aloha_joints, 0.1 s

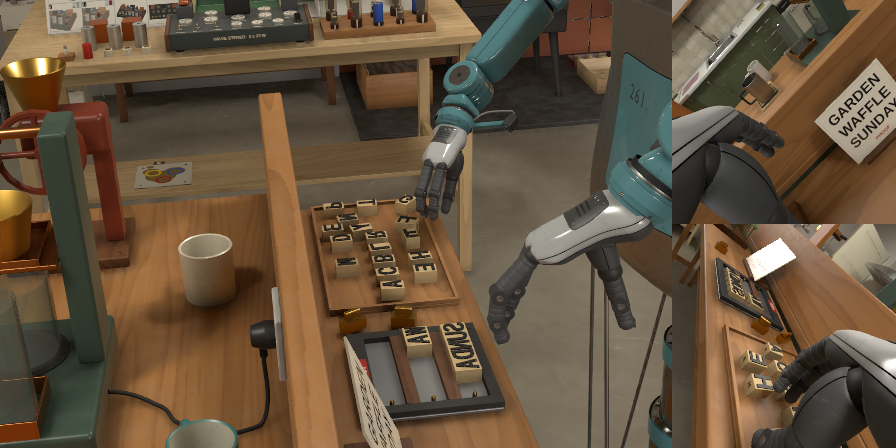R joints -66 70 23 109 147 -23 -103, 264 -392 76, 19 17 -97, 71 66 25, 40, tips 16 20 124, 21 75 125, 4 74 125. L joints 52 84 -43 126 74 -65 28, 415 341 312, 0 0 -100, -97 26 0, 96, tips 15 12 123, 21 -106 124, 4 -106 125. Torso joints 444. Base. Camera 834 1122 853, -23 -87 -44, -96 28 -5
[0.912, 1.461, -0.747, 2.193, 1.295, -1.129, 0.487, 1.00, 0.015, 0.012, 0.123, 0.021, -0.106, 0.124, 0.004, -0.106, 0.125, -1.158, 1.220, 0.410, 1.902, 2.563, -0.403, -1.803, 0.41, 0.016, 0.020, 0.124, 0.021, 0.075, 0.125, 0.004, 0.074, 0.125, 0.444, 0.000, 0.000, 0.000]

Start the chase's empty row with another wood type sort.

[0.911, 1.460, -0.748, 2.193, 1.292, -1.129, 0.488, 1.00, 0.015, 0.012, 0.123, 0.021, -0.106, 0.124, 0.004, -0.106, 0.125, -1.157, 1.191, 0.497, 1.815, 2.350, -0.482, -1.569, 0.42, 0.016, 0.020, 0.124, 0.021, 0.075, 0.125, 0.004, 0.073, 0.125, 0.444, 0.000, 0.000, 0.000]
